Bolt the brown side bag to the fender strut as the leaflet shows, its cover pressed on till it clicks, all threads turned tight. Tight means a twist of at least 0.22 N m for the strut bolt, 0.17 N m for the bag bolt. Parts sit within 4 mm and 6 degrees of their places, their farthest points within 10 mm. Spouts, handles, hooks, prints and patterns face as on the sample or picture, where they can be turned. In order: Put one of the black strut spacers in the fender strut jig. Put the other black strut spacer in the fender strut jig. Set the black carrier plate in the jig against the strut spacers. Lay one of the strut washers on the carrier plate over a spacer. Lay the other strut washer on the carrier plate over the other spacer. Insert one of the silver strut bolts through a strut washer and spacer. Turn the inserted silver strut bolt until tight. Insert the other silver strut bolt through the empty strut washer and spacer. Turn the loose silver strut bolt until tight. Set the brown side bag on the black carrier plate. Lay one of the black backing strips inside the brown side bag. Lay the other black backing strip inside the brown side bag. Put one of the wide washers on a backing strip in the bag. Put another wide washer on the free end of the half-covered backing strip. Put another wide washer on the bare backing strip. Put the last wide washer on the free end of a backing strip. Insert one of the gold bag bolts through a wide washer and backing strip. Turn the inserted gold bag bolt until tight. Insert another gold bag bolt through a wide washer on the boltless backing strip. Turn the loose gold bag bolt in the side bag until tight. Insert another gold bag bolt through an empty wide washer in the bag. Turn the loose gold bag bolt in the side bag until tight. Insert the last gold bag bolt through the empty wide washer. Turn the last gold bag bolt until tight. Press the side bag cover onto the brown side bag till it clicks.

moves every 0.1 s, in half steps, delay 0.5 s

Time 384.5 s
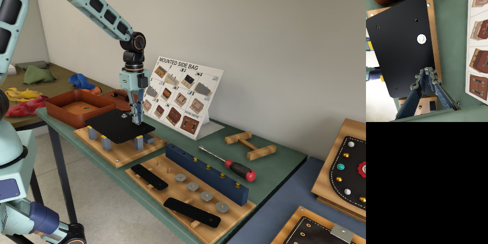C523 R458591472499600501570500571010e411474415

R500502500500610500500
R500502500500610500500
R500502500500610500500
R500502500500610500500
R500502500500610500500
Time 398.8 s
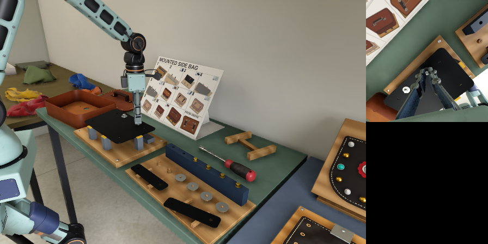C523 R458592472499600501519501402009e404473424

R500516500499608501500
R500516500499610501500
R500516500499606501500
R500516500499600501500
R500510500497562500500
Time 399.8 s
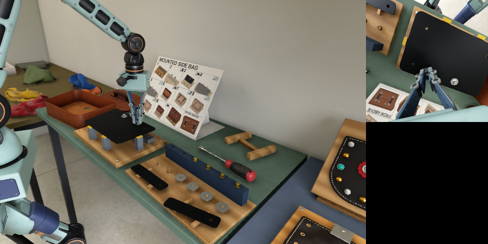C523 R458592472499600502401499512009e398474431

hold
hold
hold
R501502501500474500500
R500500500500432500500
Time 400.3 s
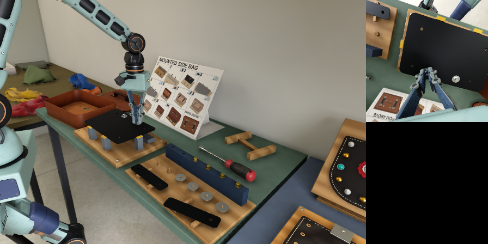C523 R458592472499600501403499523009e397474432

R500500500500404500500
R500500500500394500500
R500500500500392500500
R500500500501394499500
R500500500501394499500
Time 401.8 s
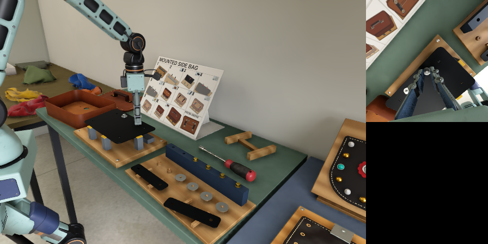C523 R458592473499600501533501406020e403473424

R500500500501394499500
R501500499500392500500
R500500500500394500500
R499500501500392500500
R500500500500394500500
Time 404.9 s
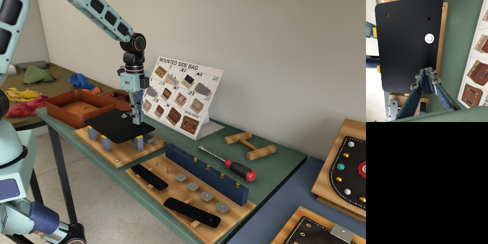C523 R458592472499600501543499590009e411474415

R500516500499608501500
R500516500499610501500
R500516500499608501500
R500516500499608501500
R500516500499608501500
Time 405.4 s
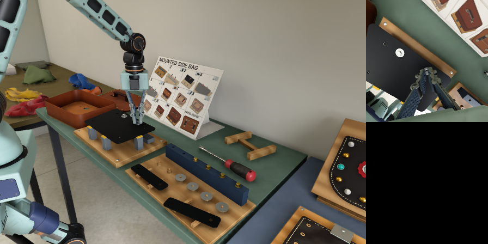C523 R458592472499600501600500502009e408474419

R500516500499608501500
R500516500499608501500
R500516500499608501500
R500516500499610501500
R500516500497608500500
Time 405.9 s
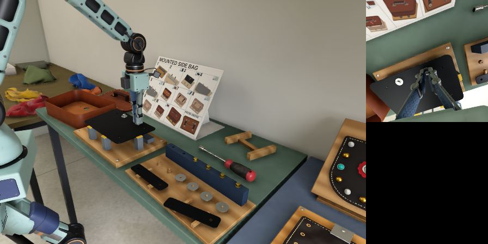C523 R458592472499600500554501416009e405474423

R500516500497608500500
R500516500499594501500
R501502501500476500500
hold
hold
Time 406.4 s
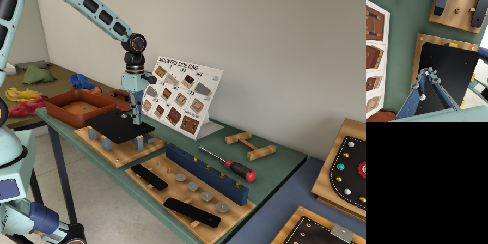C523 R458592472498600501467500406009e402474427

hold
hold
R500500500
hold
hold
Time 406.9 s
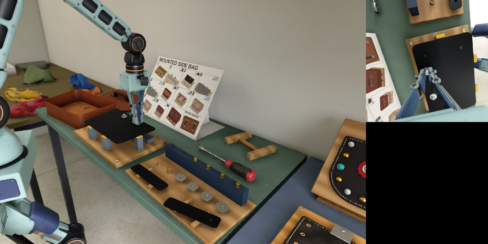C523 R458592473499600500434499425010e401474428

hold
R500500500500500500510
hold
hold
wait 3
R499488504500498500510
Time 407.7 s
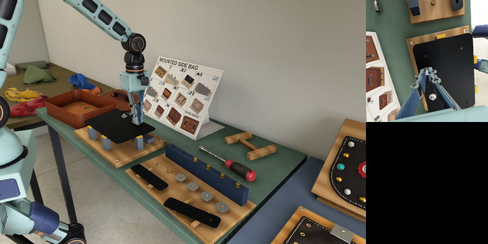C523 R458592473499600500434499425012e401474428

R494474509500492500500
R487470516501480501500
R480472523501470501500
R476472527503464503500
R475474529503462503500
R473476530503462503500
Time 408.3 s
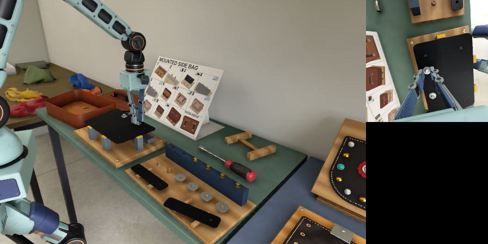C523 R458591473499600500434499425020e400473428

R473476530501462501500
R475478526501462501500
R478484523501462501500
R480486520501462501500
R482488519503462500500
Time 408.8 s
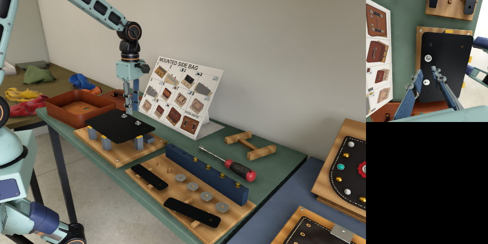C523 R452582480497600502461500408030e398472425

R483490517501462499500
R482492516500462500500
R482492516500462500500
R483490517500462500500
R483490517500462500500
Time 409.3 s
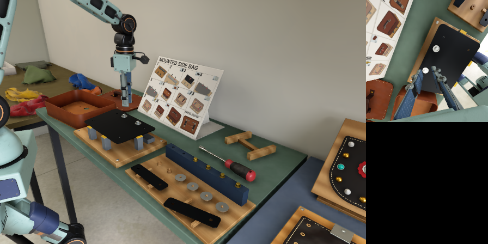C523 R446578486495600502493501400030e396471425

R482494516500462500500
R480494514500462500500
R480494517500462500500
R482494519503462500500
R482496519503462500500
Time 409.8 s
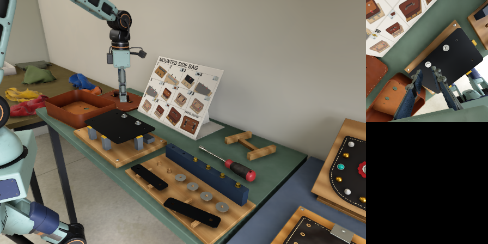C523 R441575490496600501529502404030e395471425

R480496517500462500500
R482496519500464500500
R483498520500462500500
R482498521503462500500
R479500527504462501500
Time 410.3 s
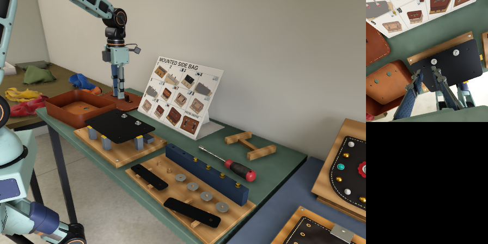C523 R436573495496600500561503421030e395471426

R478500529503462503500
R478502531503462503500
R481506531504462501500
R482506530506462503500
R482506530504464504500
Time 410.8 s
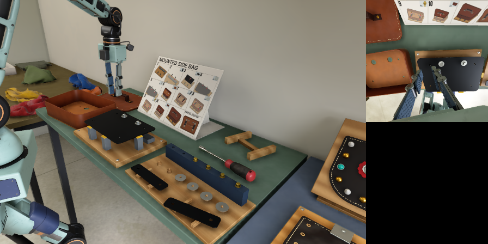C523 R430572501496600500587503451030e395472427

R481508531504462504500
R481508531504462501500
R481508531504462501500
R479506533504462504500
R474510538503464503500
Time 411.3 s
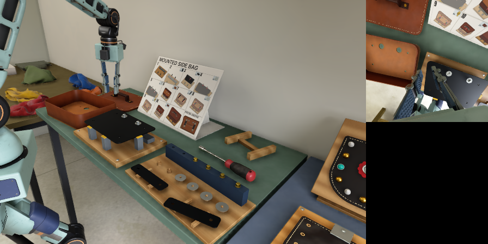C523 R425573509493600502599507485030e397474431

R467512548503464500500
R455516563501462496500
R450518571501462493500
R444518577501462493500
R443518576501462493500
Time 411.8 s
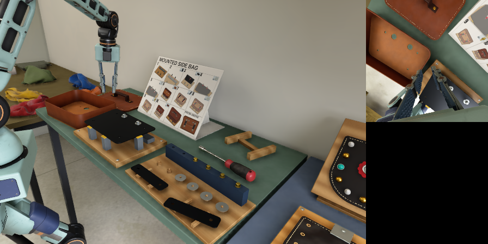C523 R419575518490599502597509521030e401477436

R446518576501462493500
R446518576500462494500
R450518568500466494500
R455520560503470494500
R469526540503482497500
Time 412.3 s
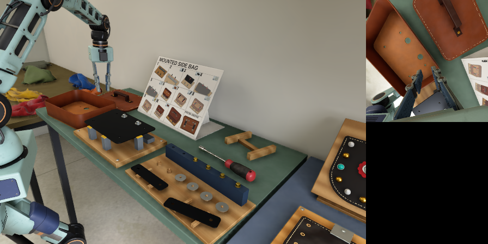C523 R406579536494600500584505554030e401486450

R485528521501492499500
R496518510
hold
hold
hold
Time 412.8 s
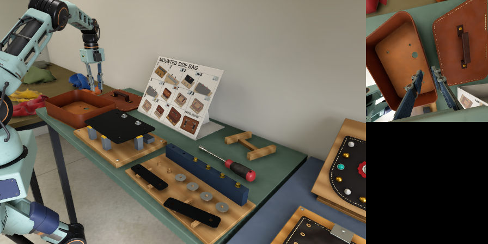C523 R394584553499600498564502577030e395500467

R500514500
R500528500501500501500
R500540500
R500544500501500501500
R501540501
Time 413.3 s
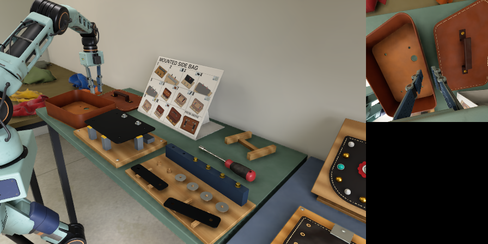C523 R392588556500600499561501579030e394503470

R503534500
R501524499
R500516500
hold
hold
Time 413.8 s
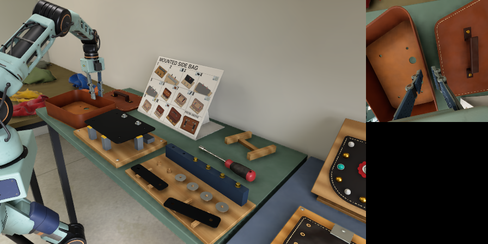C523 R391596556499600500561501579030e395505471

hold
R500500500500500500470
hold
hold
hold
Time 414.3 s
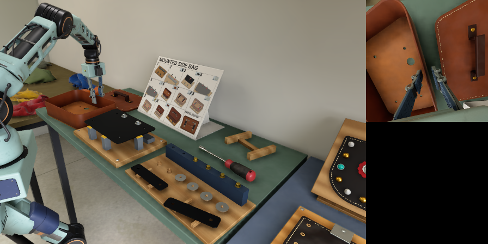C523 R392602556499600500561501579030e396506472

hold
hold
hold
hold
R500482500
R500460500
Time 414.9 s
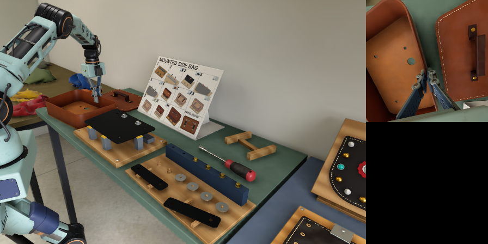C523 R392602556499600500561501579004e396506472

R503430497
R507412490
R521414476499502501500
R536430460
R555450441497504503500
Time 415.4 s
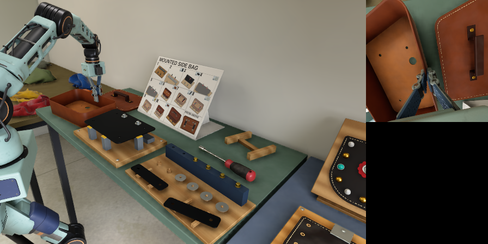C523 R392601556499600500561501579003e396506471

R569470430
R576482423496504501500
R577486419496506501500
R576486420494506503500
R577486421494506503500
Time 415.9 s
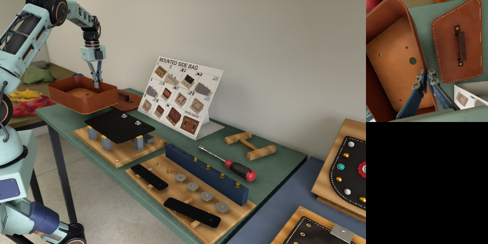C523 R398580550500600502562499578003e396496463

R578488420
R577488419496504501500
R577486419496506501500
R577486419496506501500
R576488420496504501500
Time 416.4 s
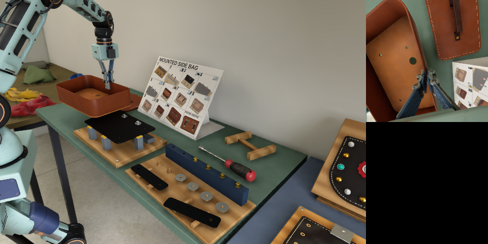C523 R416576531499600501565500576003e403484446

R576490423496504501500
R570494429497506503500
R562500434
R539514457497502500500
R518526479
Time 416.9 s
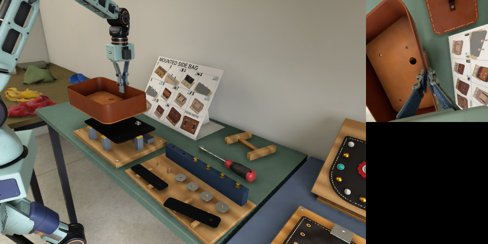C523 R440572507498600500568501573003e406477431

R507532493
R501532499
R499520499
hold
hold
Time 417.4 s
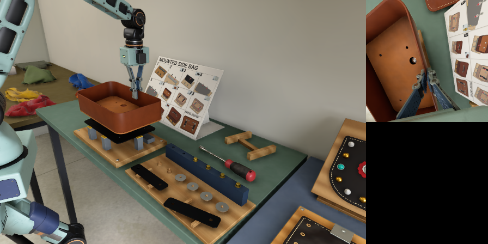C523 R455573491498600500570502571003e409475423

hold
R499498501497500503500
hold
hold
hold
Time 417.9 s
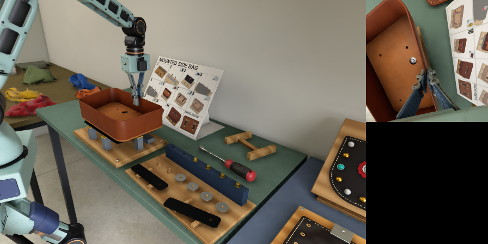C523 R456580490498600499571501571003e411476424

R499500499
R499506499
R499508499
R499508499
R500506500
R501506501
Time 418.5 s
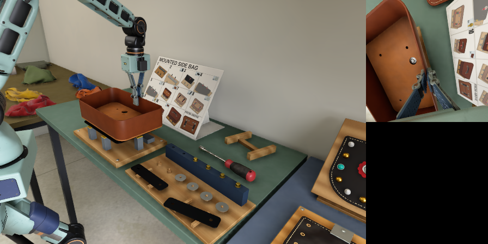C523 R456580491498600499571502571003e411477424

R501506501
R501506501
R500508500
R500508500
R500498500
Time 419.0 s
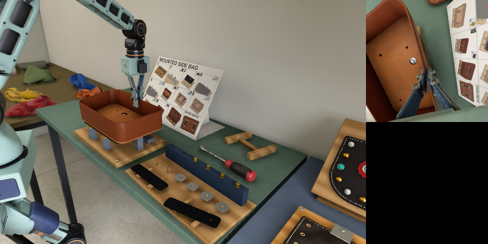C523 R456582490498600499571502571003e411477425

hold
hold
hold
hold
hold
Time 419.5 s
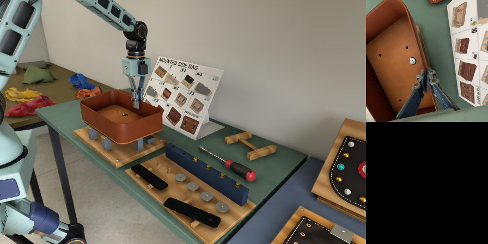C523 R456583491497600498571503571003e413478426

R499498499
hold
hold
hold
R499500499500500500524
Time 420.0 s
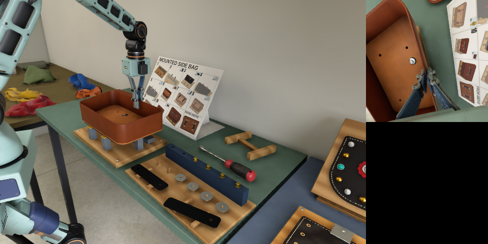C523 R456583491498600499571502571003e412478425

hold
hold
hold
hold
hold
hold
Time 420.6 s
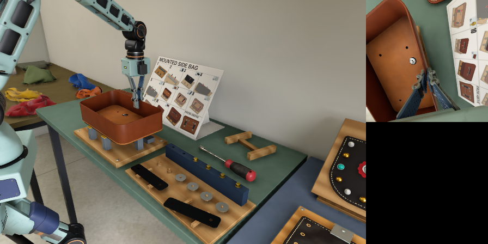C523 R456583491499600500571501571006e412477425

R500494500
R500486500
R500484500
R500486500
R500490500
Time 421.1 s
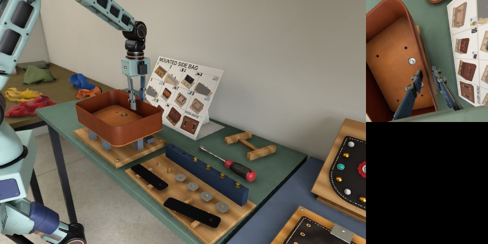C523 R456583491498600499571502571030e412477425

hold
hold
hold
R501480501500500500515
R500458500
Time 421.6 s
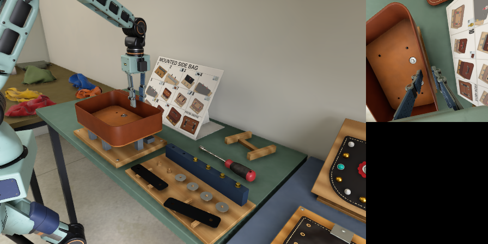C523 R456580491498600499571502571030e411477424

R500442500
R501436496
R507446482
R511462460
R516482432
R522496409
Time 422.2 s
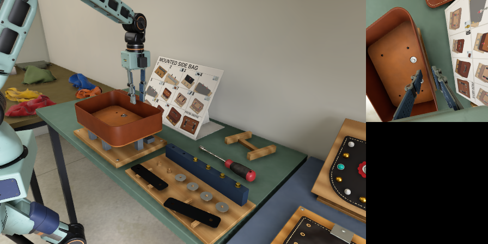C523 R456575491498600499571502571037e410476423

R526506396500500500500
R527512395
R526514394
R523514397500500500500
R524512395
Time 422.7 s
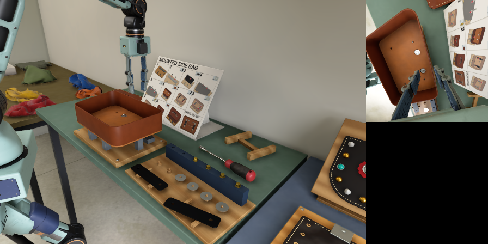C523 R458563482498600499571502571045e404472417

R524512392
R527512395499500499500
R526514394
R526514394
R524516398501500499500
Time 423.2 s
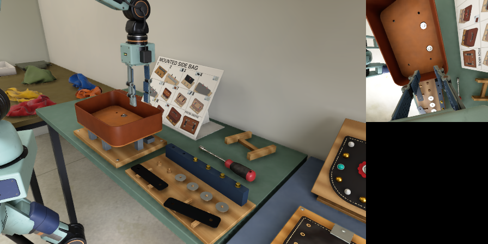C523 R465566454498600500571501571045e397468407

R523528408
R519544421499502499500
R512564445
R508580469
R504590487
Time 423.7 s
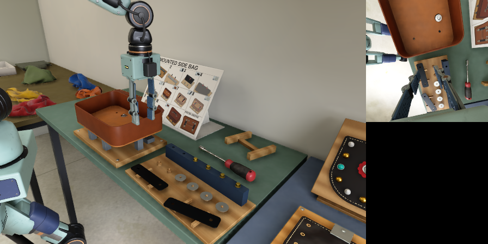C523 R472570425499600500571500571045e395467402

R501592496
R499572501
R499548501
R500522500
R500508500
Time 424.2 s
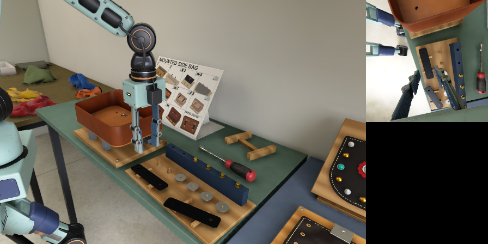C523 R477584407500600501571500570045e402469398

hold
hold
R499510501
R499522501
R501524501
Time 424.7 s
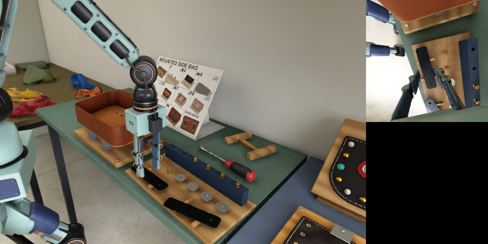C523 R477601406500600501571500570045e412473398

R501518501
R500510500
hold
hold
R500500500500500500488
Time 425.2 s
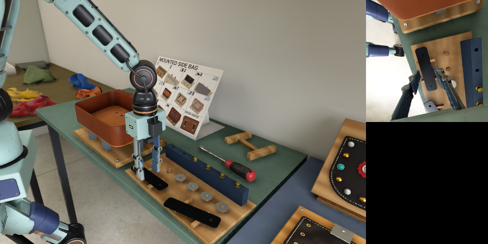C523 R477604406500600501571500570045e413473398

hold
hold
hold
hold
R500498500500500500496
hold
